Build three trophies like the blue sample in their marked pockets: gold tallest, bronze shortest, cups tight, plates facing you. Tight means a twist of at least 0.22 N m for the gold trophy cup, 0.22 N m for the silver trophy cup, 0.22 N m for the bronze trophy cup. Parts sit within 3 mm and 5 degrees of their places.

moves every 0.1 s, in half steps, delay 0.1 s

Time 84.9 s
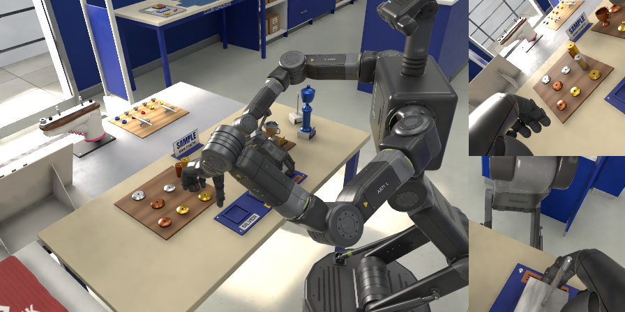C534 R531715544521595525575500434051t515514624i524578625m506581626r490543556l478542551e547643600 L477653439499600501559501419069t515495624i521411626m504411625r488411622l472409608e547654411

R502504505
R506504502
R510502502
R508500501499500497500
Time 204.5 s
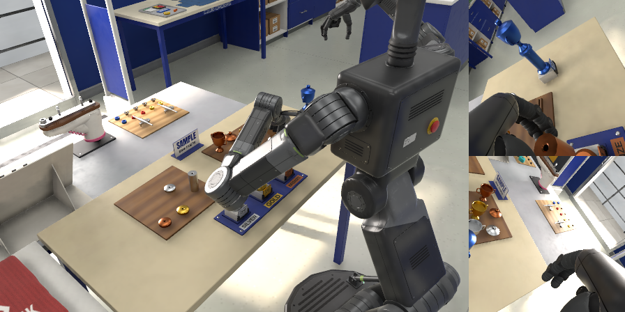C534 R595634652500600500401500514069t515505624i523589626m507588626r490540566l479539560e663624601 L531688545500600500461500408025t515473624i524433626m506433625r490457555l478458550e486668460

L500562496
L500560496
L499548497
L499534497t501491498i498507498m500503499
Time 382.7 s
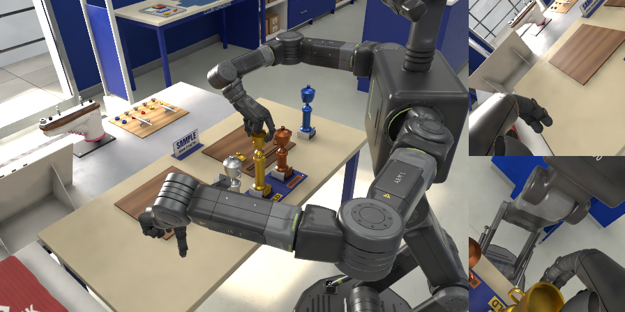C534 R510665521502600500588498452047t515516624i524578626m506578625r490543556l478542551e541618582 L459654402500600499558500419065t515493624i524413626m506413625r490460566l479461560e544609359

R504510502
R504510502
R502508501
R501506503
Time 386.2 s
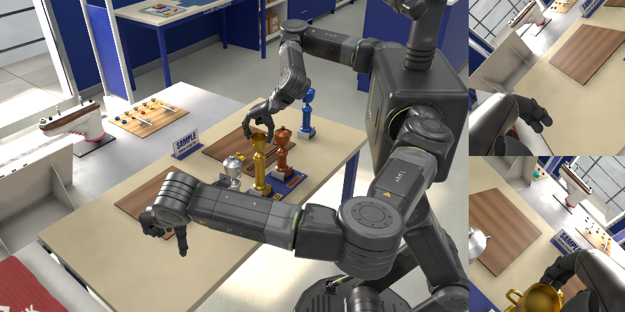C534 R510666521499600500412499547052t516513624i524580626m506580625r490543556l478542551e545610587 L459654403500600499558499418065t515493624i524413626m506413625r490460566l479461560e544609359

R502476501501396498500t500492500i500507500m500507500r500498504l500498503e580488578
R504484502500388500500i500505500m500505500r500499504l500499503e587494576
R503490503499394502500t500496500r500498507l501498506e578498562
R501492503497404501500l501499503e557498540
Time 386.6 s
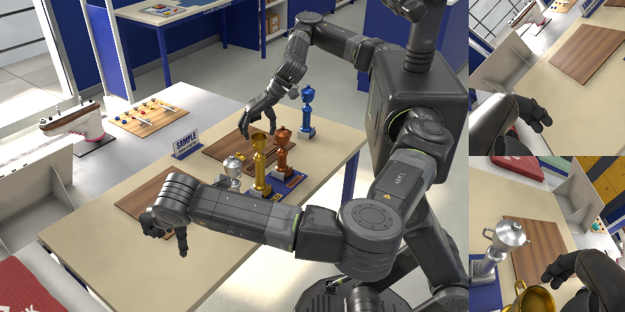C534 R510662521501600501402501478065t515506625i524586626m506586625r490541559l478541553e558608600 L459654402500600499558500419065t515493624i524413626m506413625r490460566l479461560e544610359

R502498501498410499500r500500504e537502525
R502498501497414501500r500500502l500500502
R502498501497418501500r500500502
R502498501497420501500r500500502e490508493
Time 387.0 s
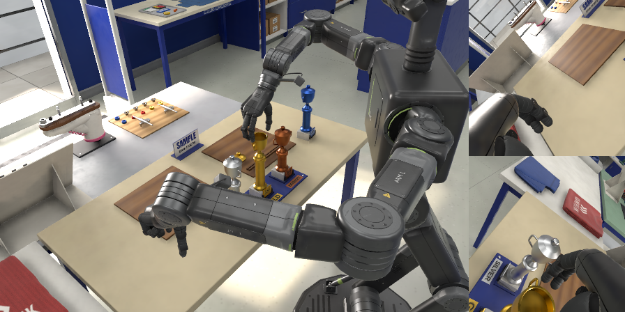C534 R510662521500600501434501425065t515506624i524586626m506586625r490541564l478540557e567608606 L459654402500600499558499419065t515493624i524413626m506413625r490460566l479461559e544610359

R502498501498418499500l500500502
R501498503500416500500r500500501
R502500501500408500500e454524470
R502500501500398500500l501499501
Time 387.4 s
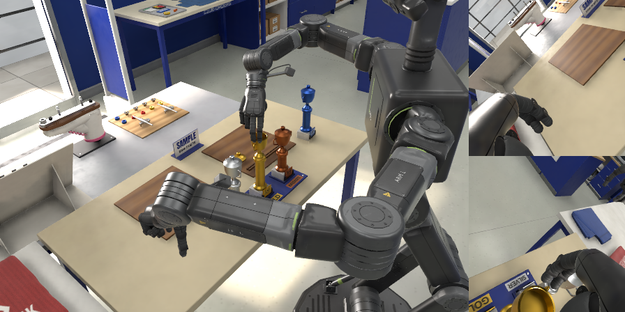C534 R510662521500600500487500401065t515506624i524586626m506586625r490541566l478540559e563611604 L459654403500600499558499418065t515493624i524413626m506413625r490460566l479461560e544609359

R503500499500390500500e429514443
R503502499500388500500
R504510502500388500500e428510424
R504520502500386500500m500499500e432508419
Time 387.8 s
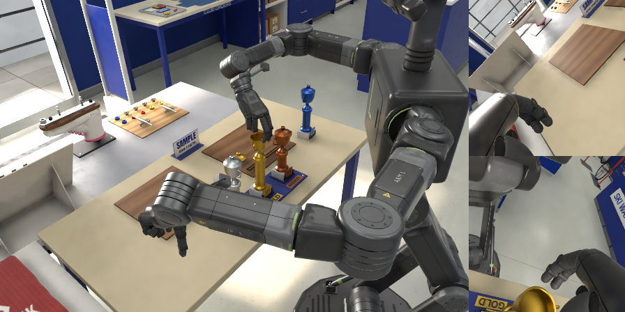C534 R510663521500600500560500420065t515506624i524586626m506586625r490540566l479539560e550614593 L459654402500600499558499418065t515493624i524413626m506413625r490460566l479461559e544609359

R504522502500414500500t500506500i500495500m500494500
R503522503502458501500t500512500i500489500m500488500
R502512505i500489500m500488500
Rt499511500i500488500m500489500
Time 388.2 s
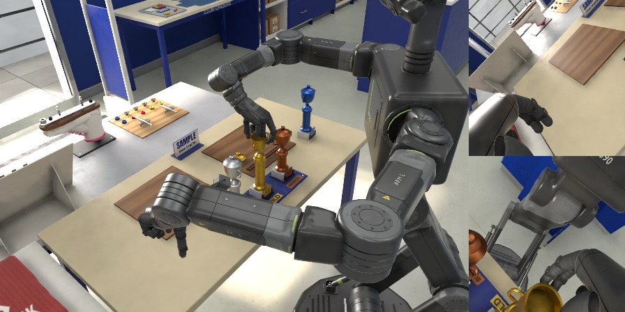C534 R510667521500600499591499458050t515513625i524579626m506579625r490540566l479539560e540616582 L459654402500600499558500419065t515493624i524413626m506413625r490460566l479461560e544610359

Rt500503499i500499499m500499499l500500499
Rt501513498i499497499m500496498r500500497l500500498
R502502501502528501500t502522496i499494498m500493497l501500497
R502502501500570500500i499491499m500490498r500500497
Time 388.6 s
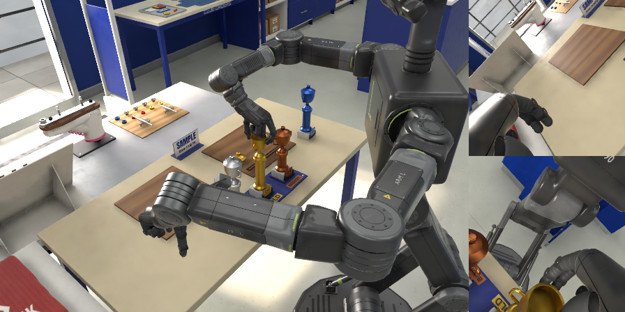C534 R510667521500600500590500456048t515515624i524578625m506578625r490540565l479539559e540617582 L459654402500600499558500419065t515493624i524413626m506413625r490460566l479461559e544610359

R503500503500602500500t502522496i499488498m499488497r500500497l501501497e555500569
R504500506500612500500r500500497
R503500503499614502500r500500497l500500498e573488573
R501500503499612502500i499489499r500500497l500500498
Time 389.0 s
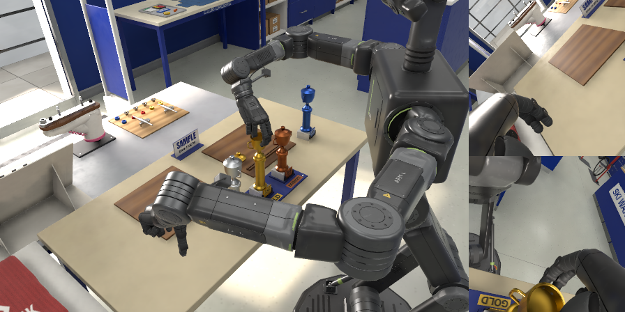C534 R510667521501600501540500408047t515515624i524577625m506577625r490540561l479540555e550617593 L459653403500600499558499418065t515493624i524413626m506413625r490460566l479461559e544609359

R501500503499606502500e564474549
R501500503497596501500m500488498r500501497l500501498e552460535
R503500503499588502500
R503500503500580500500
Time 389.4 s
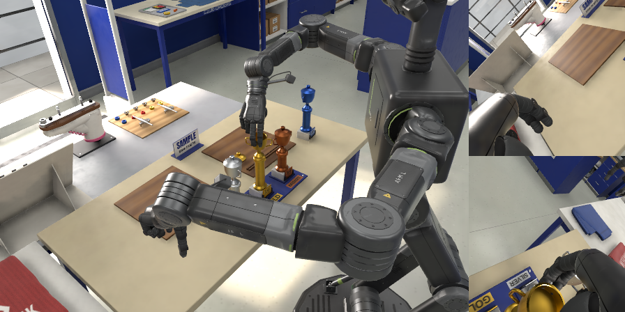C534 R510667521500600500470500405047t515515624i524576625m506577625r490541558l479540553e563611604 L459654402500600499558500419065t515493624i524413626m506413625r490460566l479461560e544610359

R504502502500576500500r500501499l500501499
R503502503500574500500e502476496
R503502503502576501500
R503502503502580501500r499501499l500501499
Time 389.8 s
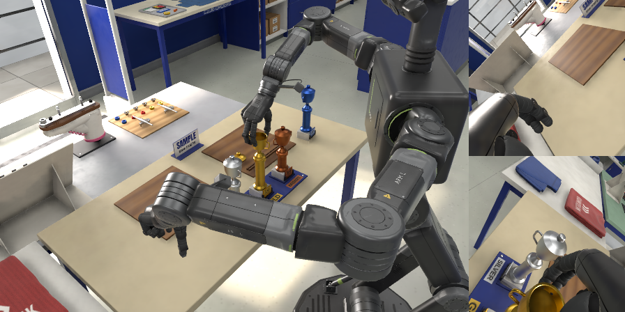C534 R510667521500600500425500434047t515515624i524576625m506577625r490542557l478541552e566605605 L459654402500600499558500419065t515493624i524413626m506413625r490460566l479461560e544610359

R503502503500586500500
R501502503500598500500e440494457
R501502503501606498500
R501502503503612499500
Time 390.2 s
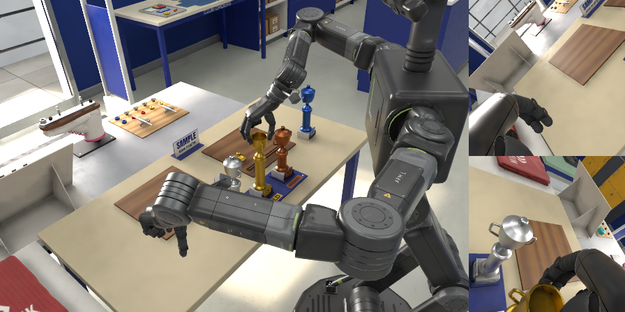C534 R510667521500600499400500492047t515515624i524576626m506577625r490542556l478542551e559605601 L459654402500600499558499419065t515493624i524413626m506413625r490460566l479461560e544610359

R501502503503604499500t501516498i499493499m500492498e420498418
R504500502503566499500t500505500i500498500m500498500
R505496504t500499500i500501500m500501500
R505492504i500502500m500502500
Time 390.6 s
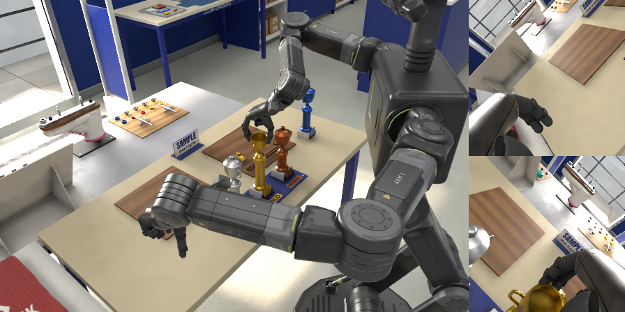C534 R510667521499600499412500548048t515514624i524577626m506577625r490542556l478542551e545604586 L459654402500600499558499419065t515493624i524413626m506413625r490460566l479461559e544610359

R505484504500490500500t501499500i500502500m500502500
R504478502500452500500t500498500i500503500m500502500
R502476501500414500500t500495500i500507500m500506500r500499502l500499501
R503480503500392500500t500494500i499509500m500507500r500499504l501498503e585496580
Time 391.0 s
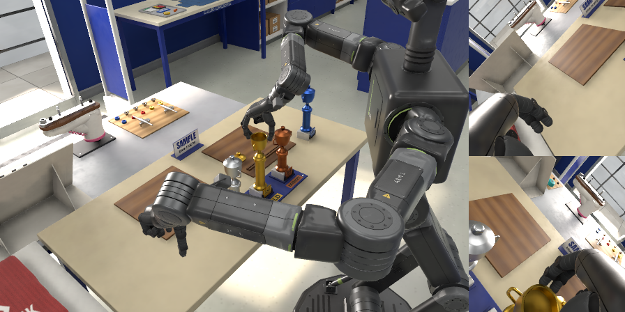C534 R510665521500600500404500529054t515512624i525580626m506580625r490542556l478542551e547603589 L459654402500600499558499418065t515493624i524413626m506413625r490460566l479461559e544609359

R503486503500390500500t500496500i499506500l501498506
R503492503499400502500i499502500r500499506l500499504e566498548
R502496501499408502500l500500502e549498534
R500496500497414501500i500499500r500499505l500500502
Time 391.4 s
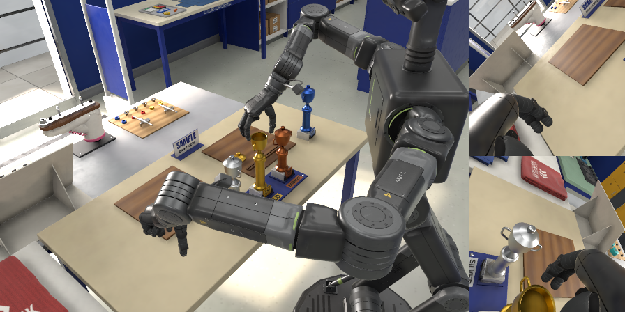C534 R511662521500600501410501457065t515507624i524587626m506586625r490541562l478540556e563603603 L459653403500600499558499419065t515493624i524413626m506413625r490460566l479461560e544610359

R500496500497420501500r500500502
R499498502497424501500r500500502
R501498503498422499500l501500501e488532497
R501498503500416500500l501500501
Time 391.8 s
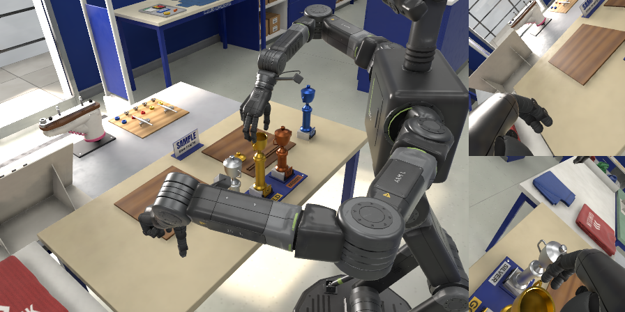C534 R510662521500600500447500415065t515507624i524587626m506587625r490540565l478540558e567604606 L459654402500600499558499418065t515493624i524413626m506413625r490460566l479461560e544609359

R504498502500410500500
R502498501500402500500l500499501
R503500499498394499500
R503502499498390499500
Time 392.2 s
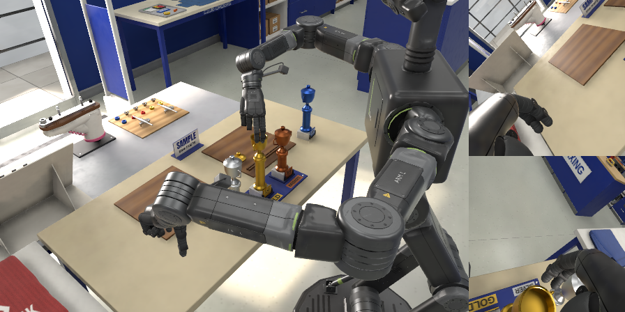C534 R510662521500600500511500401065t515507624i524587626m506587625r490540566l478539559e559611601 L459654403500600499558499419065t515493624i524413626m506413625r490460566l479461559e544610359

R504506502500388500500e428514430
R504514502502388501500
R502522501502398501500t500504500i500498500m500497500e442508427
R502522501502438501500t500509500i500492500m500491500e464508452
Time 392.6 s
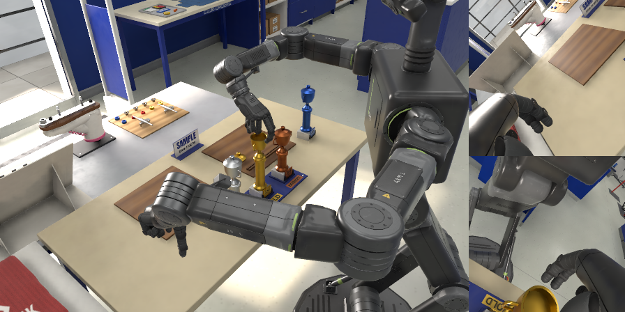C534 R510664521500600499578499438065t515507624i524587626m506587625r490540566l478539559e545615588 L459654402500600499558499418065t515493624i524413626m506413625r490460566l479461560e544610359

R503518503502476501500t500512500i500489500m500488500e486502481
Rt500511500i500489500m500488500e499506497
Rt500499500i500500499m500500499
Rt500508499i500498499m500497499r500500499l501500499
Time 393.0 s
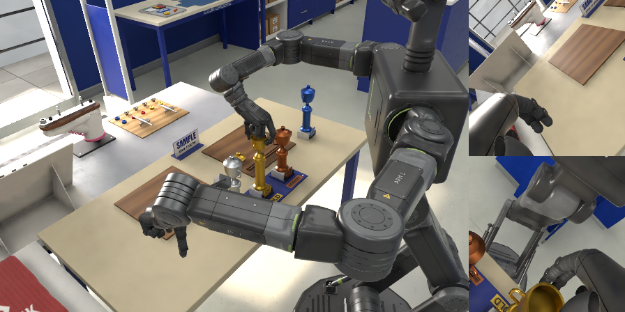C534 R510667521500600500589499454049t515514625i524577626m506577626r490540566l478539559e541617583 L459653402500600499558499418065t515493624i524413626m506413625r490460566l479461559e544609359

Rt501518497i499495499m500494498r500500497l501501497
R502500501500510500500t501522496i499491499m500490498
R502500501500548500500r500500497l501501497e522496531
R503500503500588500500t501522496i499488499m500487497r500500497l501500498
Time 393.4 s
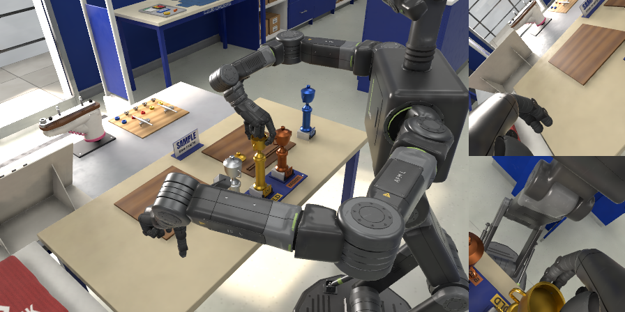C534 R510668521501600500586499448047t515516624i524578625m506578625r490540563l479540557e541617583 L459654402500600499558499418065t515493624i524413626m506413625r490460566l479461559e544609359

R505498504500608500500l500500498
R503498503499612502500r500500497l500500498e570496571
R501500503499610502500t503522496l500500498
R501500503499610502500r500501497l500501498e568474555 Le497496501
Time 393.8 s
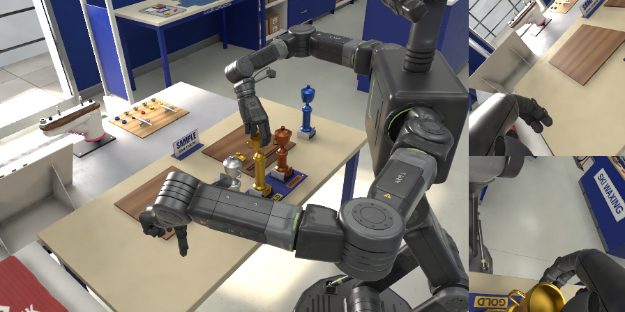C534 R510668521501600500528500404047t514516624i524577626m507578625r490540560l479540554e553617596 L459653403500600499558500418065t515493624i524413626m506413625r490460566l479461559e544610359

R502500501499600502500
R504500502499588502500e540458524
R503500503500582500500r500501498l500501499
R503500503500576500500
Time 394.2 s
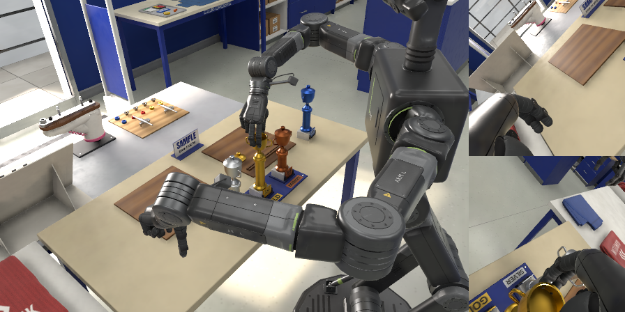C534 R510668521500600500460500408046t515516624i524577626m507578625r490541558l478541552e564610605 L459654402500600499558499419065t515493624i524413626m506413625r490460566l479461560e544609359

R504500502502572501500e504474500
R503500503502574501500r500501499l500500499
R503500503500578500500
R501500503500582500500e469496480
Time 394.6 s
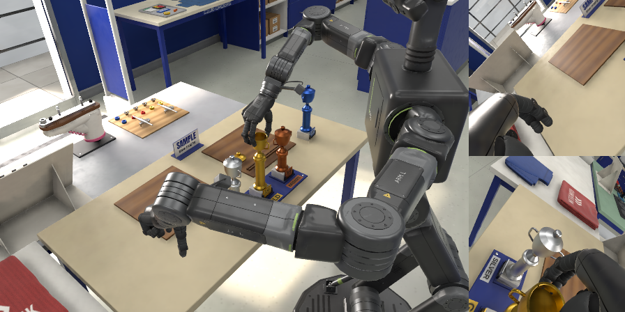C534 R510668521500600500420500441046t516516624i524577626m507578625r490542556l478542551e566605605 L459654402500600499558500419065t515493624i524413626m506413625r490460566l479461560e544609359

R502500501500590500500
R501500503501600498500
R502500501501608498500e416492427
R502500501503612499500t502521496i498490498r500501500
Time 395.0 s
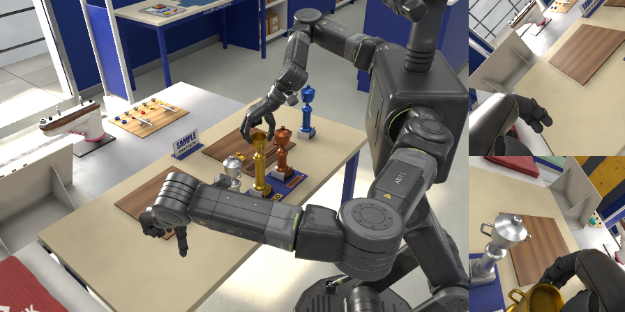C534 R510668521500600499400500503046t516516624i524577626m507578625r490542556l478542551e557605599 L459654402500600499558499419065t515493624i524413626m506413625r490460566l479461560e544610359

R502500501503584499500t501510499i499495499m500494499
R504498502503542499500t500499500i500501500m500501500r500499500
R505492504r500499500
R505488504500500500500t500499500i500502500m500502500
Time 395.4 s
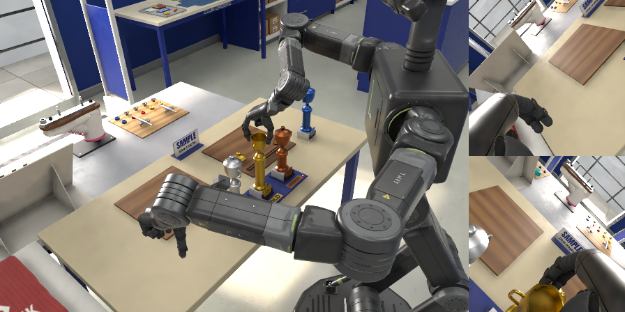C534 R510668521500600500413500549049t515514625i524578625m507578625r490542556l478541551e544605586 L459654402500600499558499418065t515493624i524413626m506413625r490460566l479461560e544609359

R503480503500472500500t500499500i500502500m500502500e521484522
R502476501500428500500t500498500i500503500m500503500e554480556
R502476501500398500500t500493500i500508500m500507500r500499502l500499501
R503482503500390500500i500507500r500499506l501498505
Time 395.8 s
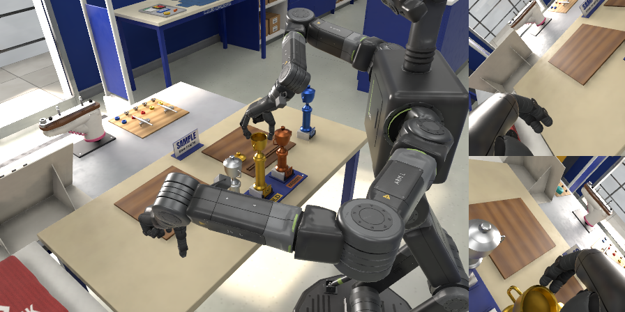C534 R510664521500600500402500519055t516512625i524581626m507581625r490542556l478541551e549602591 L459654402500600499558499419065t515493624i524413626m506413625r490460566l479461560e544610359

R503490503500396500500t499496500r500499505l501499504e575502563
R501496503498406499500i500501500l501499506e558496542
R500498500498412499500r500500502
R500498500497418501500t500501500r500500502l500499504
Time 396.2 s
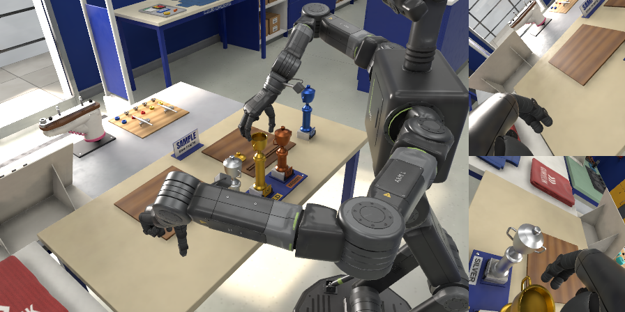C534 R510663521501600501413501450065t515506625i524587626m507586625r490541561l479539556e564602603 L459654403500600499558499419065t515493624i524413626m506413625r490460566l479461560e544610359

R502498501497422501500l500500502
R502496501497424501500r500500502e497512501
R502496501497422501500r500500502
R502498501498420499500e473518486
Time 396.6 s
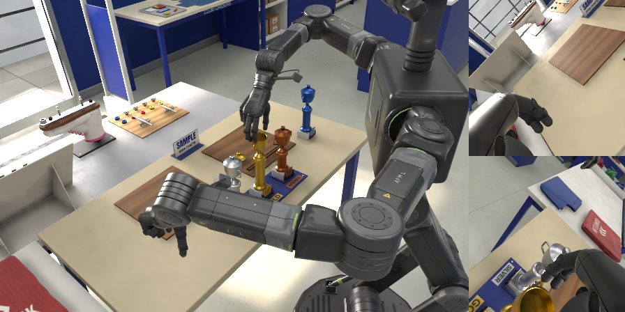C534 R510662521500600500453500412065t515507625i524587626m507586625r490541564l478539559e566604605 L459654402500600499558499419065t515493624i524413626m506413625r490460566l479461560e544610359

R502500501500414500500r500500502
R502498501500402500500
R504500502500392500500
R504502502500388500500e429514437
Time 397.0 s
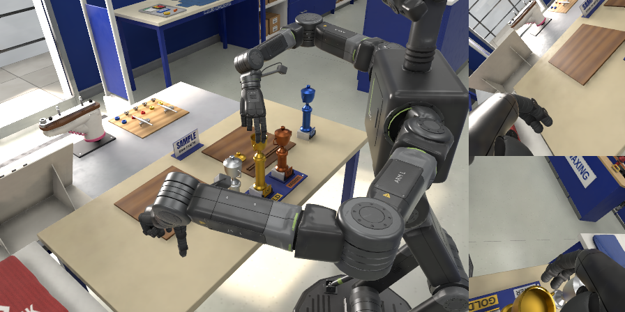C534 R510662521500600500516500401065t515507625i524587626m507586625r490541566l479539559e558609601 L459654403500600499558499419065t515493624i524413626m506413625r490460566l479461560e544610359

R502506501500386500500
R502514501500386500500
R502522501500396500500t500503500i500497500m500497500e441510425
R504524502502436501500t500508500i500492500m500491500
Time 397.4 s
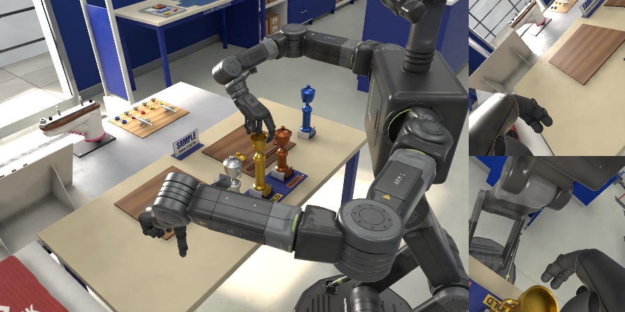C534 R510665521500600499582499443065t515507625i524587626m507586625r490541566l479539559e544613587 L459654402500600499558499419065t515493624i524413626m506413625r490460566l479461559e544610359

R503516503t500511500i500489500m500488500
Rt500511500i500488500m500488500
R503502503t500501500i500497500m500499500
Rt501507499i499498499m500497499r500500499
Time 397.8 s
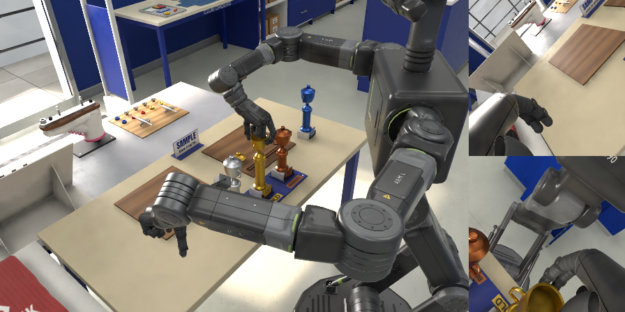C534 R510668521500600500591500459049t515513625i524577626m507577626r490541566l479539559e540614581 L459654402500600499558499418065t515493624i524413626m506413625r490460566l479461559e544610359

R501502503500510500500t502517497i499495499m500494498r500500497l501500497
R501500503500548500500t502522496i499491498m499490497
R503500503500588500500r500500497e544502560
R505500504500610500500t502522496i499487498m500487497r500500497l500500498
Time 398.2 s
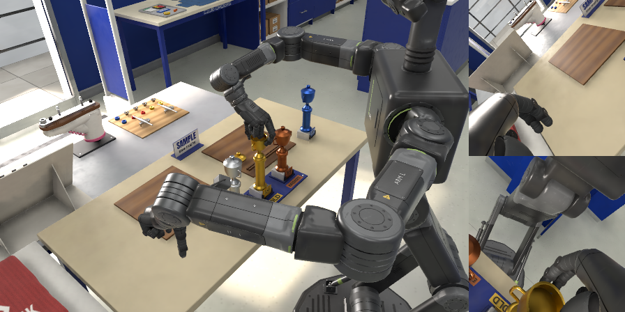C534 R510668521500600500580500440047t515516624i524578625m506578625r491541563l479539557e542614584 L459654402500600499558500419065t515493624i524413626m506413625r490460566l479461560e544610359

R503500503500614500500l500500498e569492573
R503500503499614502500r499500497l500501498
R501500503499612502500e568474555
R502500501499598502500i498489499r500500497l500501498
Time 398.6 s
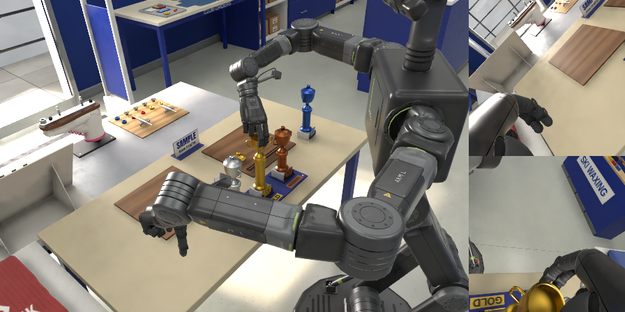C534 R510668521500600500513500401047t515515624i525577625m507577625r490541560l479540554e555613598 L459654402500600499558500419065t515493624i524413626m506413625r490460566l479461559e544609359

R503500503500586500500e545456528
R503500503500578500500
R503500503500574500500i498488498m499488497r500501498l500501498
R504502502500572500500e510482502
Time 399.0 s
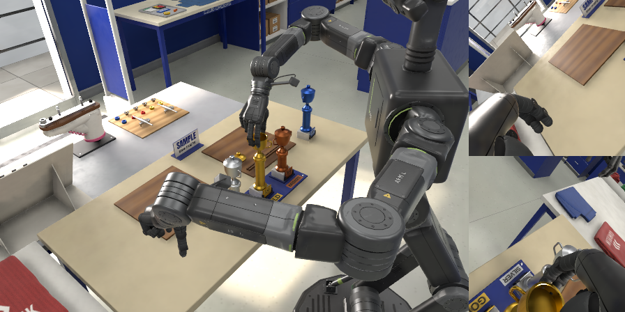C534 R510668521501600500454500411047t515515624i524577625m507577625r490540558l479541553e564605604 L459654402500600499558500419065t515493624i524413626m506413625r490460566l479461560e544610359

R505502504502572501500e502500501
R503502503502576501500r499501499
R503502503502580501500
R501502503500584500500
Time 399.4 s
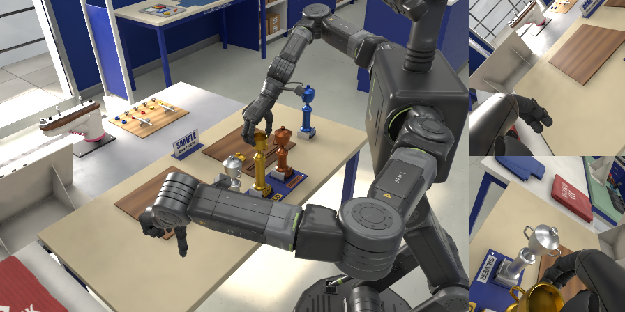C534 R510668521500600500416500446047t515515624i524577625m506577625r490542556l478542551e565603605 L459654402500600499558500418065t515493624i524413626m506413625r490460566l479461560e544610359

R501500503500596500500e441498455
R501500503503608499500
R502502501503614499500e410492416
R504500502502602501500t501515498i499493499m500492499r500501500
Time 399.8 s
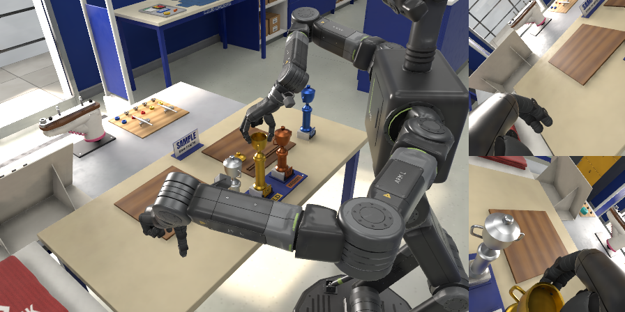C534 R510668521500600499401500514047t515515624i524577625m506577625r490542556l478542551e555603597 L459654402500600499558499419065t515493624i524413626m506413625r490460566l479461560e544610359

R504498502502560501500t500504500i500498500m500498500r500501500
R503496503503522499500t500499500i500501500m500501500r500499500
R505490504t500499500i500502500m500502500r500499500
R503484503501486498500t501499500i500502500m500502500
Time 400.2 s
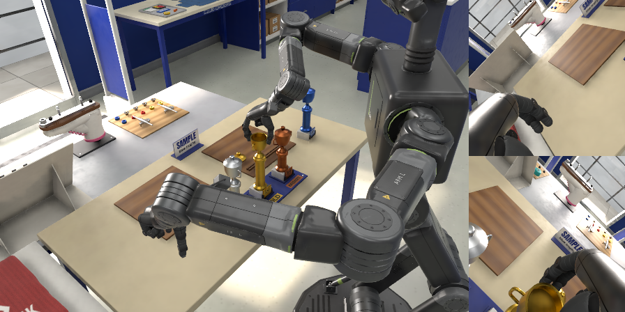C534 R510668521500600500413500549050t515513625i524578625m506578625r490542556l478542551e545603586 L459654402500600499558499418065t515493624i524413626m506413625r490460566l479461560e544610359

R502476501500446500500t500498500i500503500m500503500
R502474501500410500500t500494500i500507500m500506500r500499502l500499501e569492573
R503480503500392500500t500494500i500507500m500507500l501497503e585494580
R505488504500392500500t500496500r500499506l501498505e580504567
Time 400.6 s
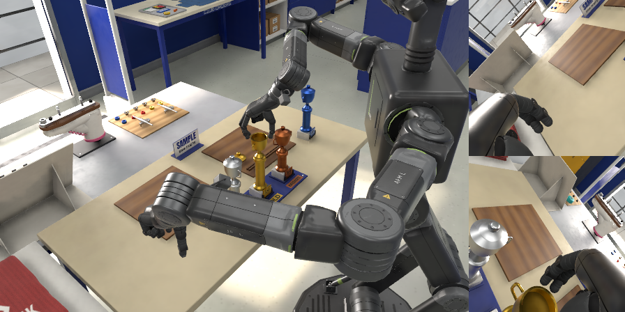C534 R510663521501600500400501508059t515509625i524584626m506583625r490541557l478541552e552602594 L459654402500600499558500419065t515493624i524413626m506413625r490460566l479461559e544610359

R503494503499400502500r500500504e568498551
R502496501497412501500r500500503l500500502
R500498500498418499500r500500502l500500502
R500498500497422501500r500500502
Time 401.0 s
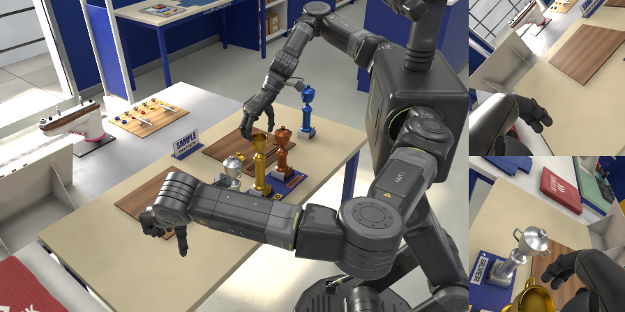C534 R511663521501600501418501443065t515506625i524587625m506586625r490540562l478539556e565601604 L459654403500600499558499419065t515493624i524413626m506413625r490460566l479461559e544610359

R499498502497424501500r500500502
R501498503497424501500t500501500r500500502l501500502e489542500
R504498502500418500500r500500502e476566494
R504500502500410500500r500500502
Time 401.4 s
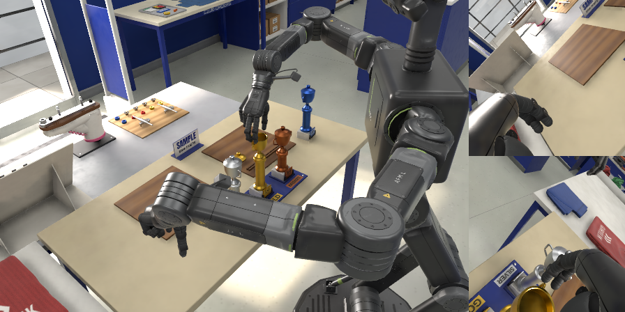C534 R510663521500600500459500409065t515507625i524587625m506586625r490540564l479539558e566605605 L459654402500600499558499419065t515493624i524413626m506413625r490460566l479461560e544610359

R502500501500400500500l500500501
R502498501500394500500
R503500499500388500500
R503504499500388500500
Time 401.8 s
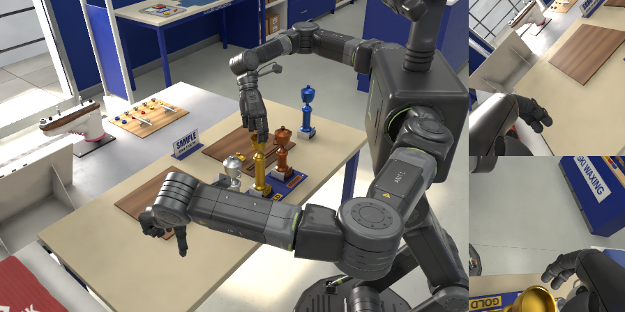C534 R510663521500600500529500404064t515507625i524587625m506586625r490540566l479539560e556615599 L459654403500600499558499418065t515493624i524413626m506413625r490460566l479461560e544610359

R504514502500388500500e429504422
R503522503500398500500t500502500i500497500m500497500e440492427
R503522503502432501500t500508500i500492500m500492500
R503520503t500511500i500488500m500488500
